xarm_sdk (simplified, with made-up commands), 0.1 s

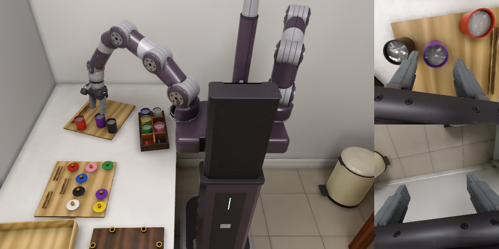R 309 -273 113, 0 0 -100, 0 100 0, 94. L 249 605 116, -15 10 -98, 59 80 -1, 58. Base. Camera -930 191 1072, 74 -1 -67, -1 -100 1
right.set_servo_cartesian([309.5, -273.3, 112.5, -180.0, -0.1, -180.0])
right.set_gripper_position(850)
left.set_servo_cartesian([248.8, 604.9, 116.2, -179.5, -10.3, 143.4])
left.set_gripper_position(527)
base.move(0.0, 0.0, 0.0)

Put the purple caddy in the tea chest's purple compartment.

right.set_servo_cartesian([309.5, -273.2, 112.5, -180.0, -0.1, -180.0])
left.set_servo_cartesian([248.8, 605.0, 112.6, -179.6, -10.3, 143.4])
